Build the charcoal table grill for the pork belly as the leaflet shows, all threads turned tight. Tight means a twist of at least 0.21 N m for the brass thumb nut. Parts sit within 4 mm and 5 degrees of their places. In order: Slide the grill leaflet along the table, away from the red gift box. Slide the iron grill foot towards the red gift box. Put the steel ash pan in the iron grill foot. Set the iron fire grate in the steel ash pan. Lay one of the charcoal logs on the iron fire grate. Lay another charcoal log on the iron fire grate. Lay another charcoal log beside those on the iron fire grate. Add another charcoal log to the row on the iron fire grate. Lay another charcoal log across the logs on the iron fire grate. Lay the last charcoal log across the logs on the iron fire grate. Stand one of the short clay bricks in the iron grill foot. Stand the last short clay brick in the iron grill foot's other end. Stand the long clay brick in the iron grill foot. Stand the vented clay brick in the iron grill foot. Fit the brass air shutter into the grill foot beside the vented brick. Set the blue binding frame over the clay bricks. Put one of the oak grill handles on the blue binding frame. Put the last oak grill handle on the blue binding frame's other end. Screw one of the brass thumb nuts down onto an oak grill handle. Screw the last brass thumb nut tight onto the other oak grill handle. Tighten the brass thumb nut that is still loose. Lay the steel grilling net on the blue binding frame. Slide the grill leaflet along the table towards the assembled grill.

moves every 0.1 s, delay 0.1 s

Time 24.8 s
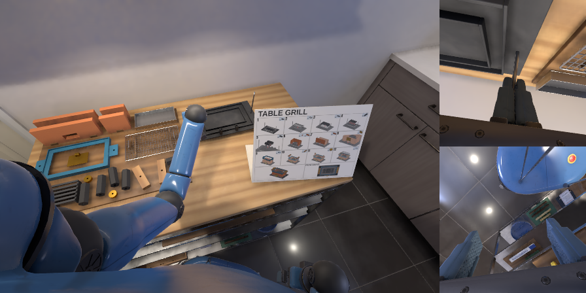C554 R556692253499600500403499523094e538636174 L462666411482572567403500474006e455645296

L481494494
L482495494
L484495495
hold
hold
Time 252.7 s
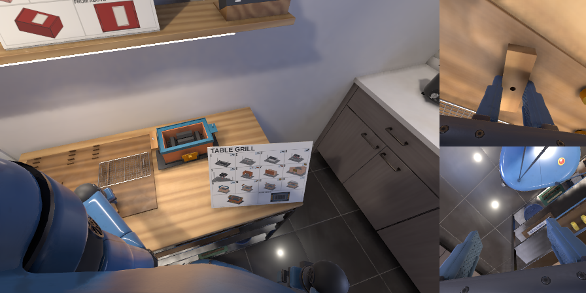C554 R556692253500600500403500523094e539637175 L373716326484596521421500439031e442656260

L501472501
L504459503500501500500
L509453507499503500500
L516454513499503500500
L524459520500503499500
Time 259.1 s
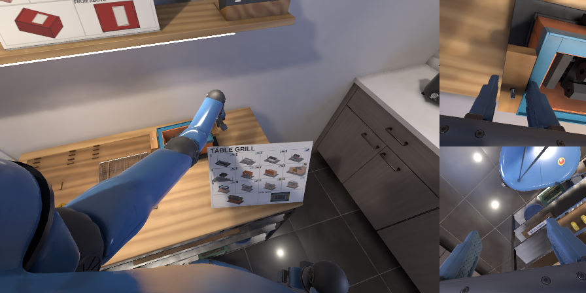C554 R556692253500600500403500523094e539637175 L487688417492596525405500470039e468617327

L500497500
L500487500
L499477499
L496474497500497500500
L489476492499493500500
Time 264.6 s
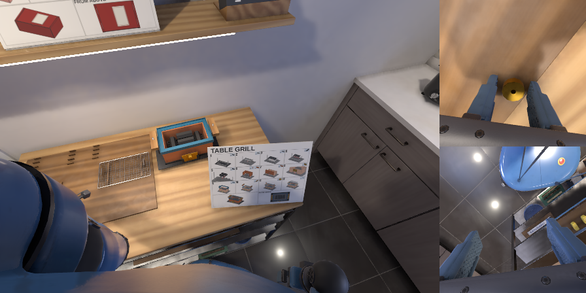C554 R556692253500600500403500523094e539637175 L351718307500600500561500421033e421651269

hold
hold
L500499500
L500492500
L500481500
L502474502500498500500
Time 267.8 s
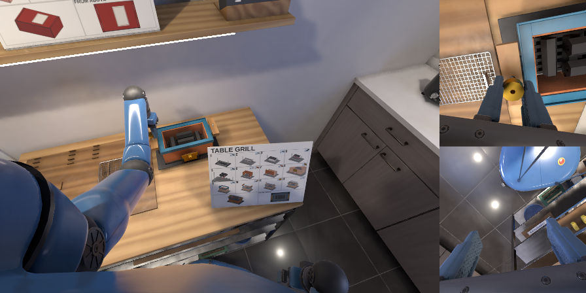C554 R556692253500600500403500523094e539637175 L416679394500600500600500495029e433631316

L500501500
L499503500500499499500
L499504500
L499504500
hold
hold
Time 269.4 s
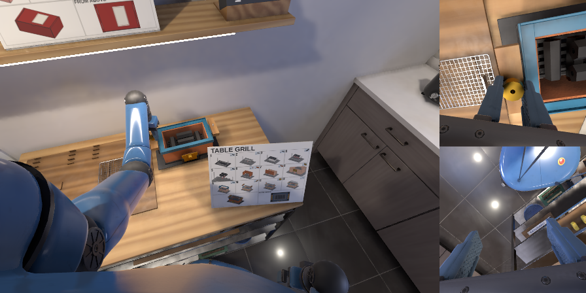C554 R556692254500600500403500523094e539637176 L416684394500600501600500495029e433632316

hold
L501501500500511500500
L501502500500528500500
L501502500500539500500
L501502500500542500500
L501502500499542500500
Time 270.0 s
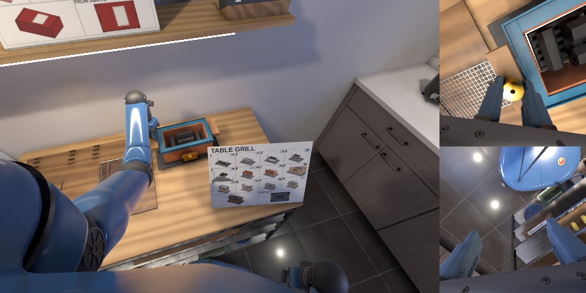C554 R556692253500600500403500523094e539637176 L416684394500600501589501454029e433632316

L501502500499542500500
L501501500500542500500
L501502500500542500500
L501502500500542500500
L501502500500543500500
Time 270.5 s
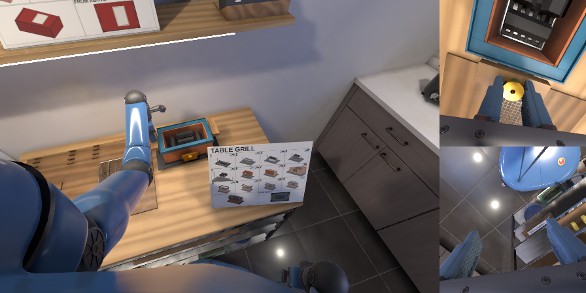C554 R556692253500600500403500523094e539637175 L416684394500600500530501405029e433632316

L501501500500543500500
L501502499500542500500
L501502499500542500500
L501502499500542500500
L501502499500542500500
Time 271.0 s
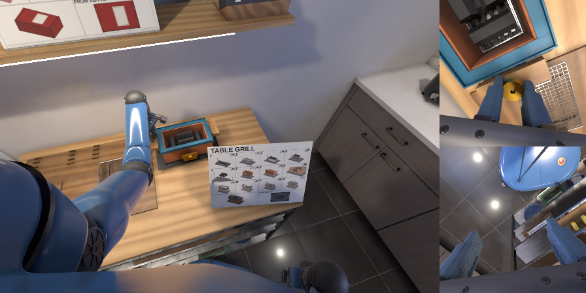C554 R556692253500600500403500523094e539637175 L416684394500600501453500412029e433632316

L501502499500542500500
L501502499500543500500
L501502499499543500500
L501502499499542500500
L501502499500542500500
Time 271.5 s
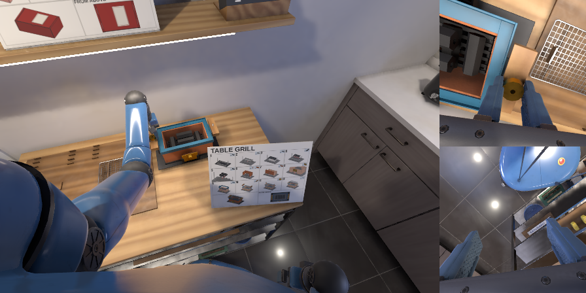C554 R556692253500600500403500523094e539637175 L416684394500600501404500471029e433632316

L501502499500542500500
L501503499499542500500
L501502499499542500500
L501502499500542501500
L501502499500542501500
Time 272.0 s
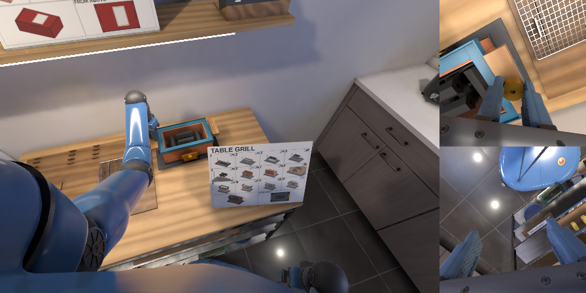C554 R556692253500600500403500523094e539637176 L416684394500600501412500548029e433632316

L501502499499542500500
L501502499499543500500
L501501499500543500500
L501501499500542500500
L501502499500542500500
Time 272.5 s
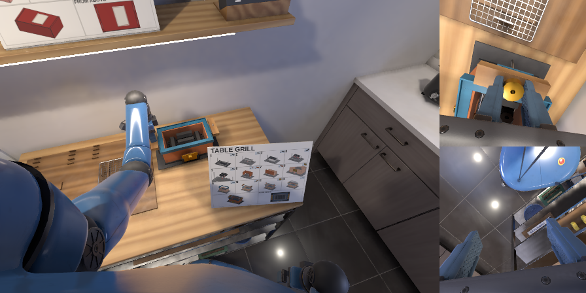C554 R556692253500600500403500523094e539637175 L416684394500600501472499596029e433632316

L501502499500542500500
L501502499500542500500
L501502499500542500500
L501502499500542500500
L501502500500542500500
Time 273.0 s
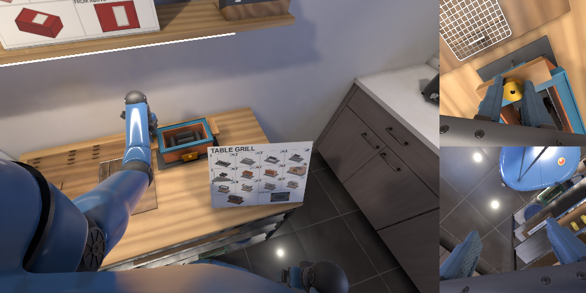C554 R556692253500600500403500523094e539637175 L416684394500600501548499587029e433632316

L501502500500542500500
L501502500500537500500
L501502500500522500500
hold
hold
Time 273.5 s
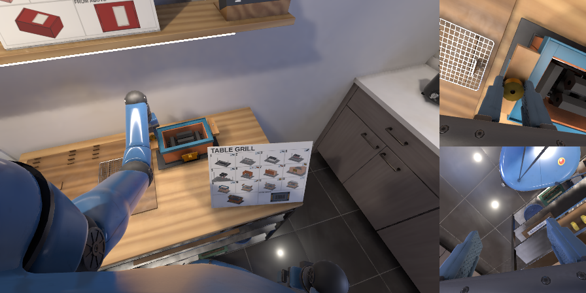C554 R556692253500600500403500523094e539637176 L416684394500600501589500546029e433632316

L500500500
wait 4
L500500500500500500510
hold
hold
hold
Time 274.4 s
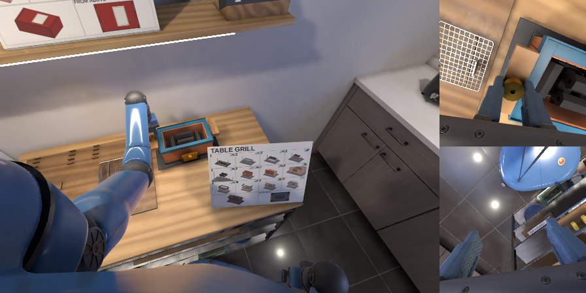C554 R556692253500600500403500523094e539637175 L416684394500600501589500546030e433632316

hold
hold
L500500500500488500500
L501501500500468500500
L501502500500454500500
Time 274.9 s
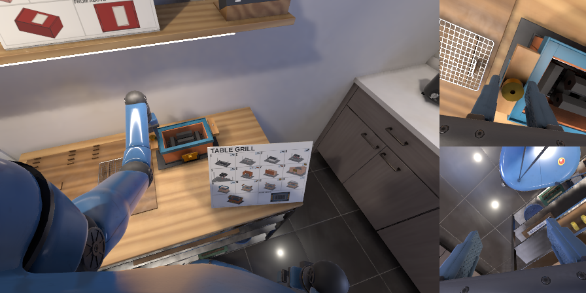C554 R556692253500600500403500523094e539637175 L416685394500600501581500558039e433632316

L500501499500449500500
L500500499500448500500
L500500500500448500500
L500500500500449500500
L500499500500449500500
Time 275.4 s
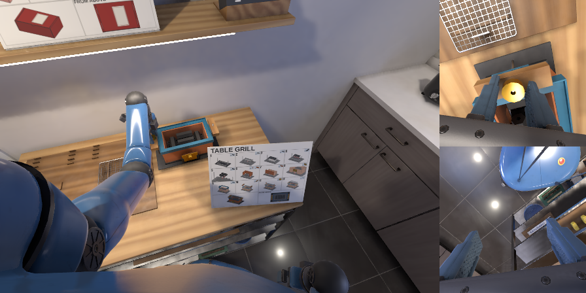C554 R556692253500600500403500523094e539637175 L416685394499600501498499600039e433632316

L500499500500448500500
L500500500500448500500
L500500500500449499500
L500499500500448499500
L500499500500448500500
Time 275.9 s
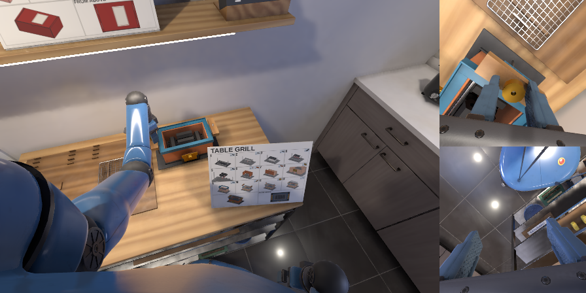C554 R556692253500600500403500523094e539637175 L416685394500600500416500555039e433632316

L500500500500449500500
L500500500500449500500
L500500499500448500500
L500499500500448500500
L500500500500448500500
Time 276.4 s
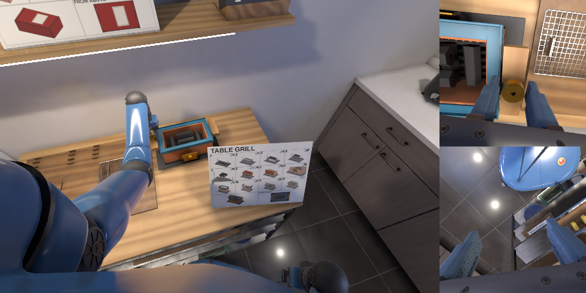C554 R556692253500600500403500523094e539637175 L416685394500600500408500460039e433632316

L500500500500448500500
L500500500500449500500
L500499500500449500500
L500499500500448500500
L500500500500448500500
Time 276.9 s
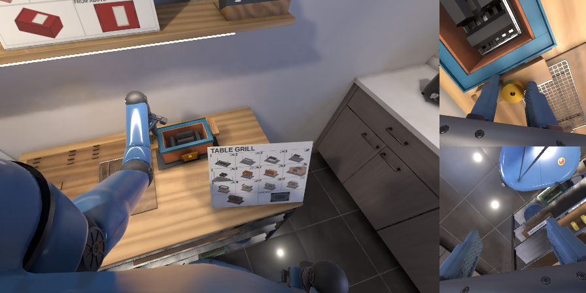C554 R556692253500600500403500523094e539637175 L416685394500600500482500402039e433632316

L500500500500449500500
L500500499500449500500
L500500499500448501500
L500500500500448501500
L501499500500449500500
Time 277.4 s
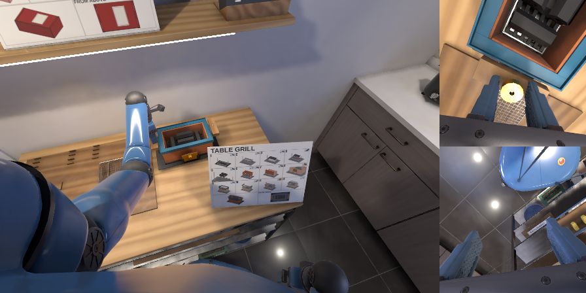C554 R556692253500600500403500523094e539637175 L416685394499600500572500431039e433632316

L500499500500460500500
L500500500500481500500
hold
L500500500500500500500
L500500500500500500485
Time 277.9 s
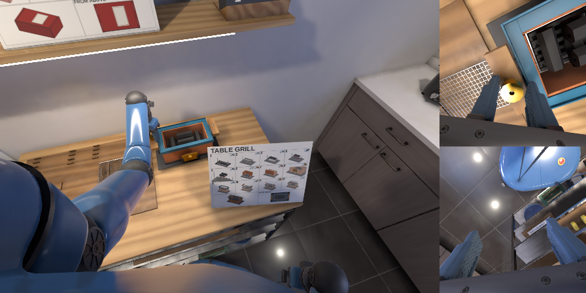C554 R556692253500600500403500523094e539637175 L416685394500600500595500470039e433631316

L500499500
hold
hold
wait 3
L501500499500500500494
L501500499500512500500
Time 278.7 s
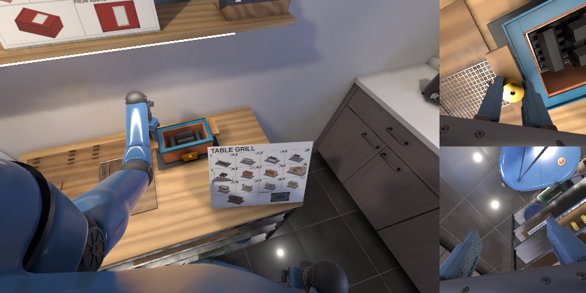C554 R556692253500600500403500523094e539637175 L416685394500600500595500470029e433631316

L501500499500533500500
L501500500500547500500
L501500500500551499500
L501500500499552499500
L501500499499552500500
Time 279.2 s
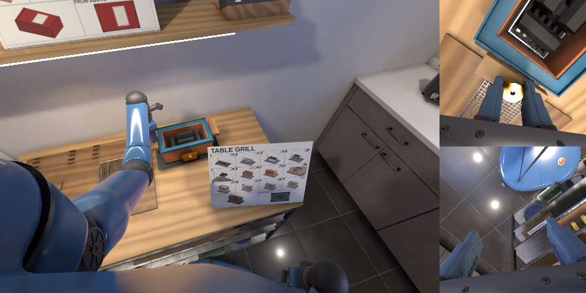C554 R556692253500600500403500523094e539637175 L416685394500600500553500415028e433631316

L501500499500552500500
L501500499500552499500
L501500499499552499500
L501500499499552500500
L501500499500552500500
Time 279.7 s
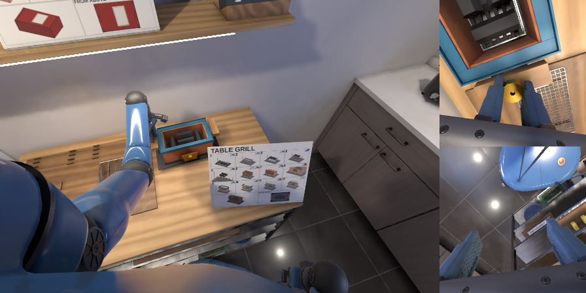C554 R556692253500600500403500523094e539637175 L416685394500600500458500409027e433632316

L501500499500551500500
L501500499499551500500
L501499500499552500500
L501499500500552499500
L501499500500552499500
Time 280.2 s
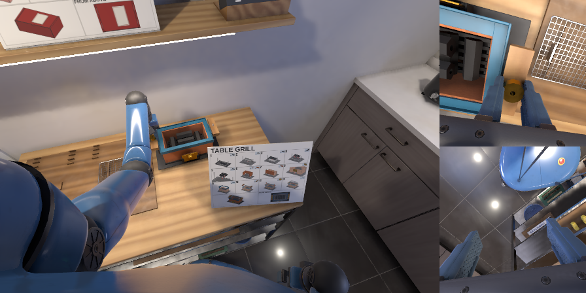C554 R556692253500600500403500523094e539637175 L416685394500600500401500484027e433632316

L501499500500552500500
L501499500500552500500
L501499500500552499500
L501499499500551499500
L501499499500551500500
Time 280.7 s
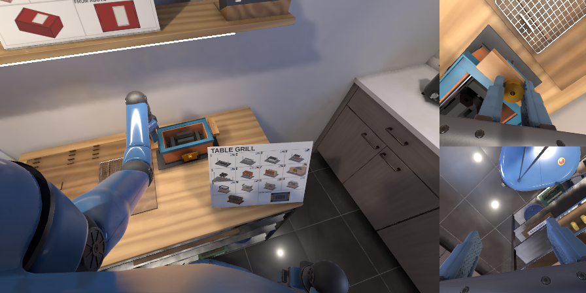C554 R556692253500600500403500523094e539637175 L416685394500600500432500574027e433632316

L501499499499552500500
L501499499499552500500
L501499499500552500500
L501499499500552499500
L501499499499552499500
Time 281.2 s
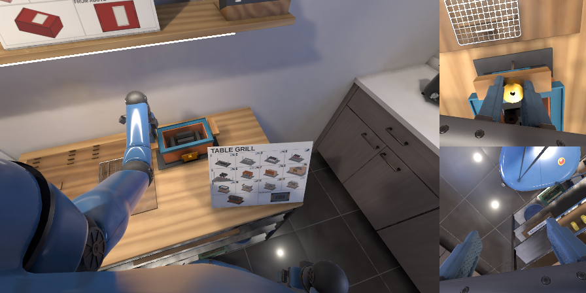C554 R556692253500600500403500523094e539637175 L416685394499600500524500597027e433632316

L501499499500551500500
L501499499500551500500
L501499499500540500500
L501499499500519500500
L501499499500505500500
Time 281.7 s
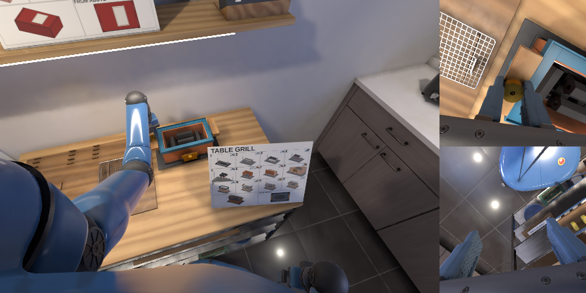C554 R556692253500600500403500523094e539637175 L416685394499600500588500547027e433632316

hold
hold
L501499499500500500511
hold
hold
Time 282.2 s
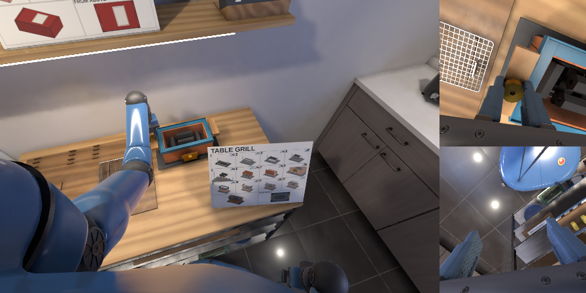C554 R556692253500600500403500523094e539637175 L416685394500600500589500545037e433632316

L500499500500499500500
L500500500500488500500
L500500500500467500500
L500500500500453500500
L500499500500449500500
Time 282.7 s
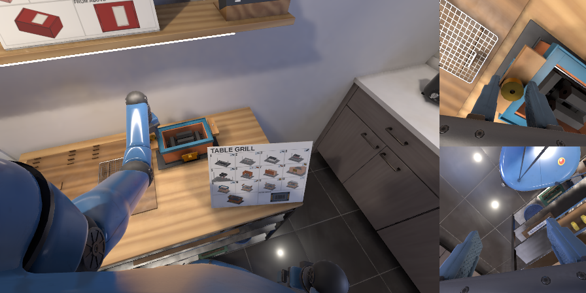C554 R556692253500600500403500523094e539637175 L416685394500600500562500578038e433632316

L500499500500448500500
L500499500500448500500
L500499500500449500500
L500499500500449500500
L500500500500448500500
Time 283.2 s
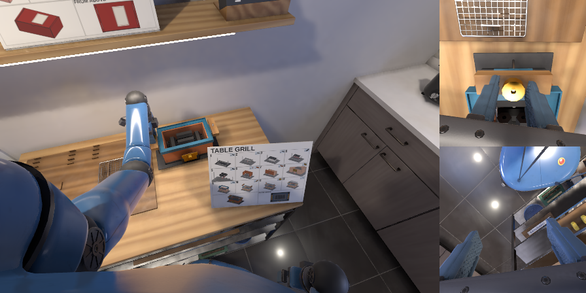C554 R556692253500600500403500523094e539637175 L416685394500600500470500595038e433632316

L500500500500448500500
L500500500499448500500
L500499500499448500500
L500499500500449501500
L500500499500449501500
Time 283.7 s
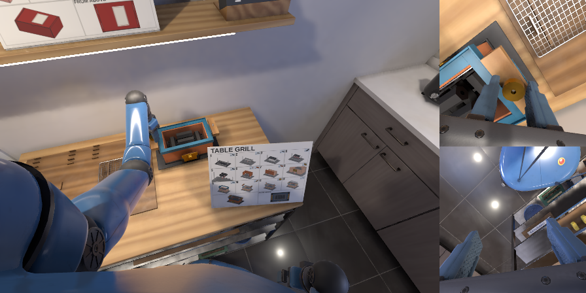C554 R556692253500600500403500523094e539637175 L416685394500600499404500528038e433631316

L500500499500448500500
L500499500500448500500
L500499500500449500500
L500499500500449500500
L500500500500448500500
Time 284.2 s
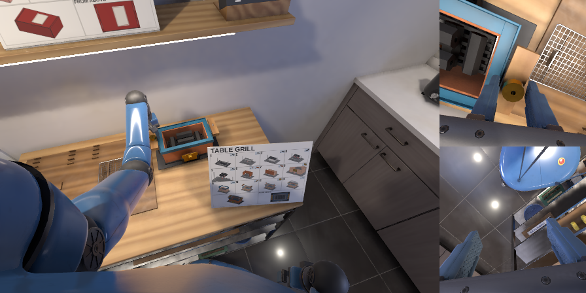C554 R556692253500600500403500523094e539637175 L416685394500600500424500436038e433631316

L500500500500448500500
L500499500500448500500
L500499500500449500500
L500499500500449500500
L500500500499448501500
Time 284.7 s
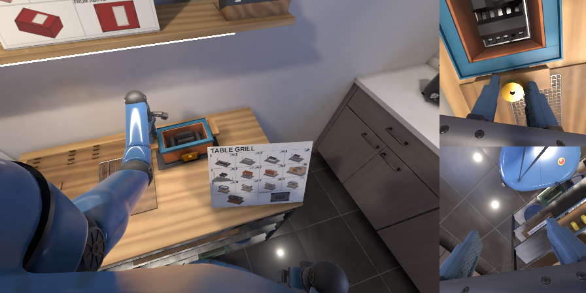C554 R556692253500600500403500523094e539637175 L416684394501600500511500401038e433631316

L500500500499448501500
L500499500500449500500
L500499499500449500500
L500500499500448500500
L500500500500460500500
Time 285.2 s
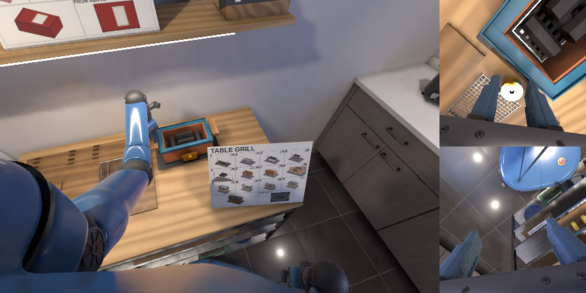C554 R556692253500600500403500523094e539637175 L416684394501600499589499454038e433631316

L500499500500481500500
L500499500
hold
L500500500500500500486
hold
hold
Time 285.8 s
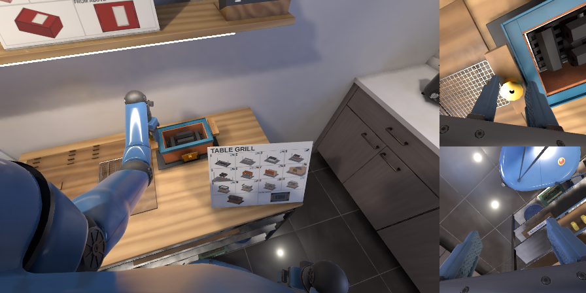C554 R556692253500600500403500523094e539637175 L416684394501600500595499470038e433631316

hold
hold
hold
L501500500500512500496
L501500500500533500500
L501500500500547500500
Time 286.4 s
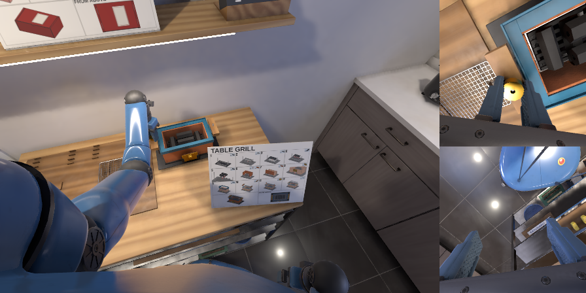C554 R556692253500600500403500523094e539637175 L416684394501600500590499457027e433631316

L501500500500551500500
L501500499500552500500
L501499499500552499500
L501499499500552499500
L501499499500552499500
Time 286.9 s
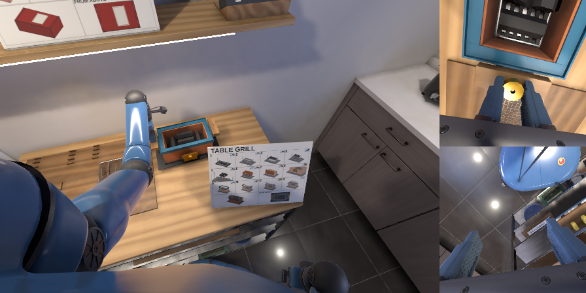C554 R556692253500600500403500523094e539637175 L416684394500600499516499401027e433631316

L501499499500552499500
L501499499500552499500
L501499499500551499500
L501499499500551499500
L501499499500552499500
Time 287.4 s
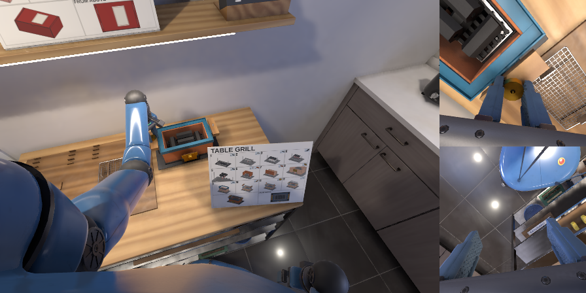C554 R556692253500600500403500523094e539637175 L416684394500600499427500432027e433631316

L501499499500552499500
L501499499500552499500
L501499499500552499500
L501499499500551499500
L501499499500551499500
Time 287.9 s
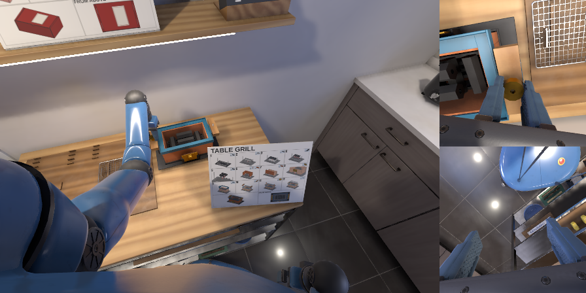C554 R556692253500600500403500523094e539637175 L416684394500600499403500524027e433631316

L501499499500552499500
L501499499500552499500
L501499499500552499500
L501499499500552499500
L501499499500551499500
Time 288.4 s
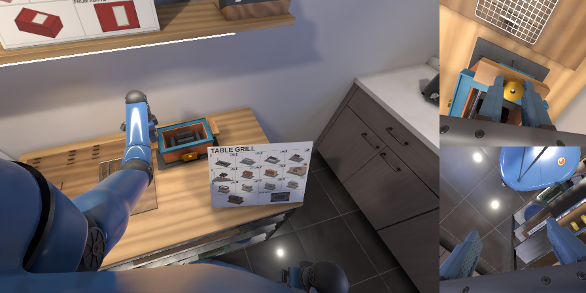C554 R556692253500600500403500523094e539637175 L416684394500600499466501594027e433631316

L501499499500551499500
L501499499500552499500
L501499499500552499500
L501499499500552499500
L501499499500552499500
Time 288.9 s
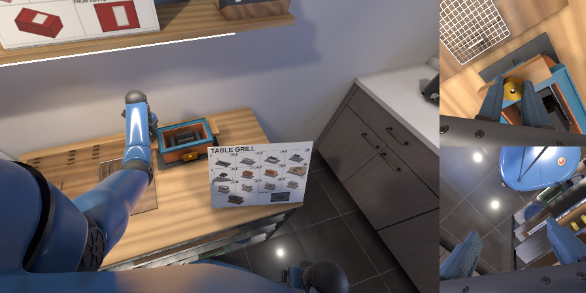C554 R556692253500600500403500523094e539637175 L416684394500600499559501581027e433631316

L501499499500540499500
L501499500500519499500
hold
hold
L501499500501500500511
